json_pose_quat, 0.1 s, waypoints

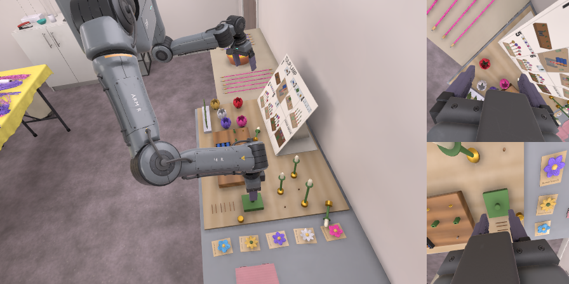R 333 -334 100, 0 0 -100, 1 -100 0, 44. L 423 280 263, 17 1 -99, 61 -78 10, 94. Base. Camera 257 -845 928, -4 69 -72, 99 -8 -13
{"right": {"position": [0.333, -0.334, 0.100], "rotation": [0.001, -1.000, -0.004, -0.001], "gripper": 0.044}, "left": {"position": [0.423, 0.280, 0.263], "rotation": [0.023, 0.941, 0.329, 0.083], "gripper": 0.094}, "base": [0.000, 0.000, 0.000]}

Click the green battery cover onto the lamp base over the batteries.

{"right": {"position": [0.334, -0.337, 0.092], "rotation": [0.000, -1.000, 0.004, 0.000]}, "left": {"position": [0.423, 0.281, 0.263], "rotation": [0.021, 0.941, 0.327, 0.084]}}
